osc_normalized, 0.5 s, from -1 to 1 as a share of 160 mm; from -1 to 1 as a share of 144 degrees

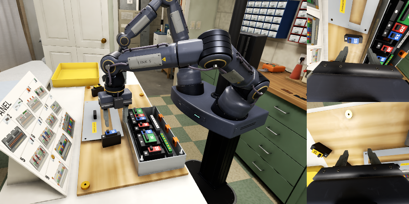R 390 -350 135, 0 0 -100, 28 96 1, 60. L 582 39 130, -1 0 -100, -100 6 1, 60. Base. Camera 792 628 532, -47 -76 -45, -86 51 6

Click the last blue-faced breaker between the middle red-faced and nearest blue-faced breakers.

[-0.148, -0.794, -0.032, 0.000, 0.002, -0.232, -0.09, 0.082, -0.094, -0.115, 0.001, -0.001, -0.006, -0.09, 0.000, 0.000, 0.000]
